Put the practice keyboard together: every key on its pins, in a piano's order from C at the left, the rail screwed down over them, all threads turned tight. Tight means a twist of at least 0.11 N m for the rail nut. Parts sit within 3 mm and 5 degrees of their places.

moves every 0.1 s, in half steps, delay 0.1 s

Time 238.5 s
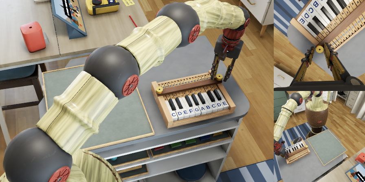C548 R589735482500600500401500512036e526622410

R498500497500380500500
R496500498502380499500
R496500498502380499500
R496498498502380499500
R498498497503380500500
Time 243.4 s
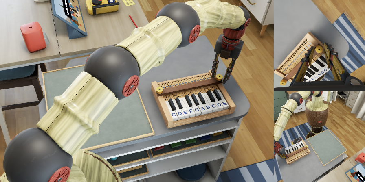C548 R589735482500600500594500467037e526622410

R498500497502382499500
R496500498502380499500
R496500498500380500500
R499500498500380500500
R498500497502380499500
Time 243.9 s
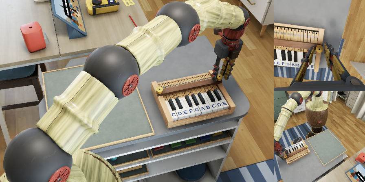C548 R589735482500600500571500570037e526622410

R498500497503380500500
R498498497503380500500
R498500497500380500500
R499500498502380499500
R499500498502380499500
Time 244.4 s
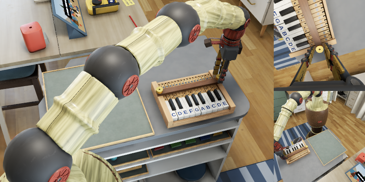C548 R589735482500600500478500598037e526622410

R498500497502380499500
R498498497502380499500
R498498497502380499500
R499500498502380499500
R499500498500380500500
